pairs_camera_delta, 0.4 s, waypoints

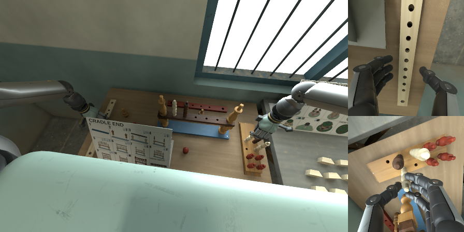R 443 91 719, -3 55 84, -39 76 -52, 17, tips 0 -18 145, 23 7 143, 0 17 146, -23 4 143. L -477 36 849, 4 50 87, -99 -9 10, 58, tips 0 39 145, 23 -37 146, 0 -37 147, -23 -36 147. Base. Head 8 60. Camera 1542, 0 -50 -87

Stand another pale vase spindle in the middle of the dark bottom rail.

R: position x=-2 y=-12 z=-22 rotation rx=-0.6 ry=-0.1 rz=+0.3 grip=-14 thumb thumb_x=+0 thumb_y=+7 thumb_z=-3 index index_x=+0 index_y=-3 index_z=+0 middle middle_x=+0 middle_y=-7 middle_z=-2 ring ring_x=+0 ring_y=-4 ring_z=-1 | L: position x=-1 y=+0 z=+1 grip=-1 thumb thumb_x=+0 thumb_y=+0 thumb_z=+0 index index_x=+0 index_y=+0 index_z=+0 middle middle_x=+0 middle_y=+0 middle_z=+0 ring ring_x=+0 ring_y=-1 ring_z=+0 | base forward=+0 left=+0 turn_left=+0.0
